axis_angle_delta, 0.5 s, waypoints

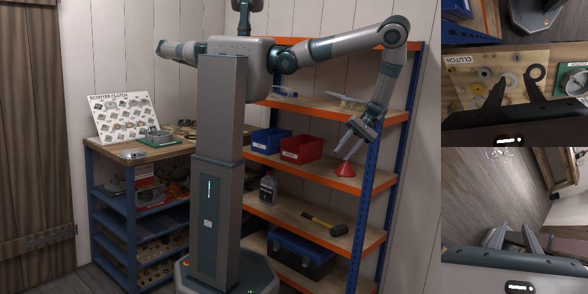R 16 -530 1027, -64 30 -71, -31 74 60, 42. L 367 388 1033, -2 10 -99, -99 11 3, 50. Base. Camera -1505 -943 1470, 80 54 -28, 57 -82 4

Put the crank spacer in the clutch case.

right position: 0.0 0.0 0.0; rotation: 0.44 0.90 -0.08 0.1; gripper: 4.3
left position: -2.5 -2.4 -12.4; rotation: -0.72 -0.11 -0.69 8.6
base: 0.0 0.0 0.0
